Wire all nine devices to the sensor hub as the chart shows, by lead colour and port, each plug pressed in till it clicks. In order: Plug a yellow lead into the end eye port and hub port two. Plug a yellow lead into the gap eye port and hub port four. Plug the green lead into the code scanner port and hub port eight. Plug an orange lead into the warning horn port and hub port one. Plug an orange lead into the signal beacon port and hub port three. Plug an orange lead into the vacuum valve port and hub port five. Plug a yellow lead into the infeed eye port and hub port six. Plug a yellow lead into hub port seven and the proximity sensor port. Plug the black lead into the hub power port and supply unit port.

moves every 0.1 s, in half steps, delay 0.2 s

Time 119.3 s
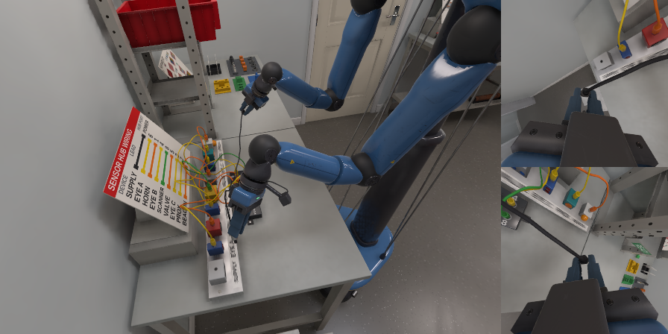C546 R480643470449582528441444558016e574638475 L475643328461581457537557573016e568630367

R504506393473510509500 L475502492522490518500
R508508393474510506500 L481506494522490516500
R510510393476510504500 L488508495521490512500
R513512394476510504500 L492510497519490510500
R515516396478510504500 L494512497519490510500
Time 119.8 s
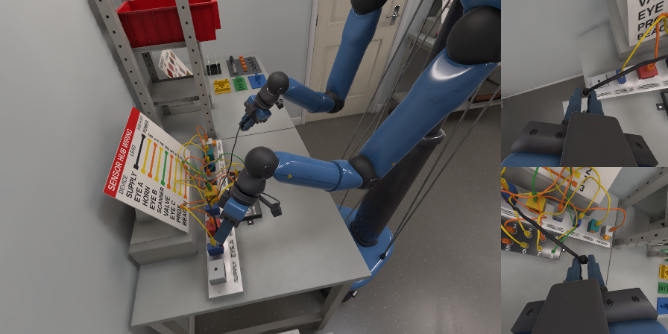C546 R480644441443581512454456577016e572637470 L466644325450581470519544588016e566629363

R515520396478510502500 L496514496519490508500
R515524398478510500500 L500518496519488506500
R515528398478512500500 L500522496521488506500
R517540402478514498500 L500526498521486506500
R516550408478514498500 L500530498523484506500
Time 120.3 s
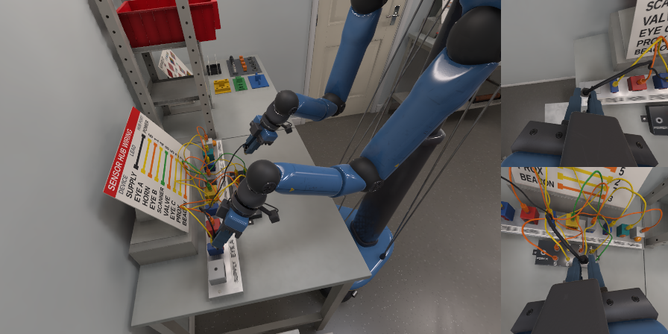C546 R484649412442581501463472589016e570635462 L464648324445581479506528596016e567629361

R513562421476516498500 L502540500523482506500
R512576435476518496500 L502550500522482504500
R510586451480516496500 L502558500518484502500
R505592469486510497500 L500564502514488503500
R503586488492506499500 L500566502508492501500
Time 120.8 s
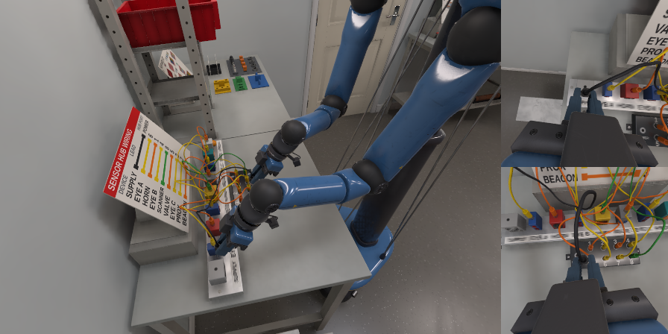C546 R488665388443582493478493597016e569633454 L464659324444582488489507599016e570630359

R502574498 L502560500
R498556500 L498548500
R494542501 L494538501
R484526499 L486524497
R474512498 L476510496
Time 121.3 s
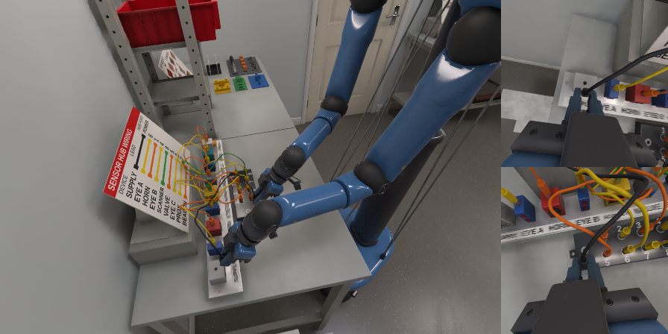C546 R488686384444582491484500599016e569633453 L464675324444582490483500599016e571631360

R472502497 L472502497
R476500496 L476500496
R484498497 L484498497
hold
hold
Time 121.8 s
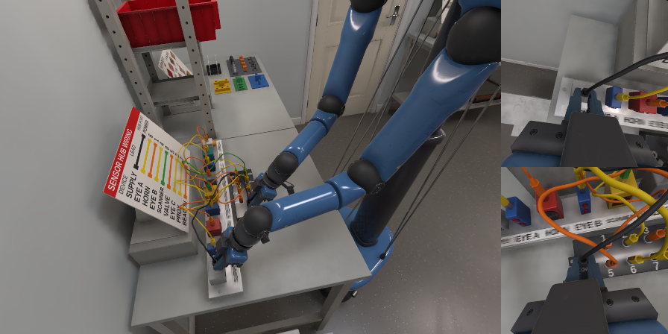C546 R482690383444582491484500599016e565630450 L458679323444582490483500599016e566628358

hold
hold
R502504500 L502504502
R502508500 L502508502500502500500
R502510500 L500510502
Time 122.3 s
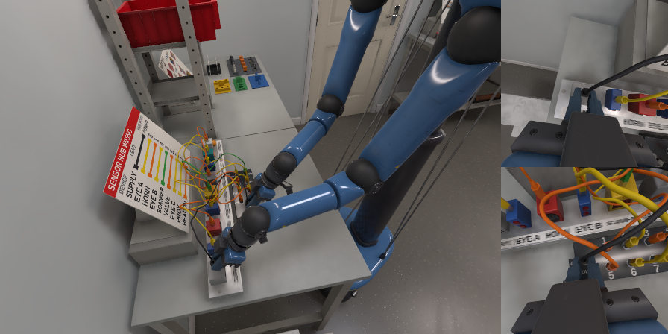C546 R482690383444582491484500599016e564630450 L457679323444582490483500599016e565627358

R500510500 L500510500
R500514502 L502512500
R500516502 L502516500
R500520500500498500500 L502520500
R500526500 L500526500
